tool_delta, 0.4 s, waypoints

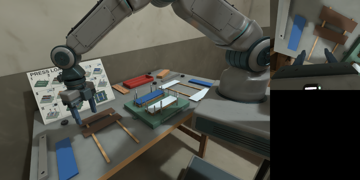R -215 269 395, 1 100 0, 45 0 89, 66. Base. Camera 404, -4 42 91, 99 10 0

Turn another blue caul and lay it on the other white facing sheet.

R533411511500501530500 B500500500
